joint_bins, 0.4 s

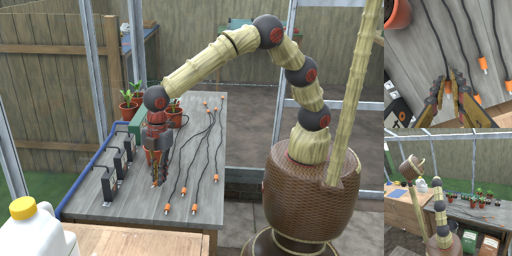R joints -33 28 10 81 3 58 -41, 588 378 53, 1 6 -100, -95 30 1, 13. Torso joints 58. Base. Camera 343 1242 691, 13 -88 -45, -99 -15 0

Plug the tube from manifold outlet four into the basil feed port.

124 137 125 115 124 134 194 0 128 128 128 128
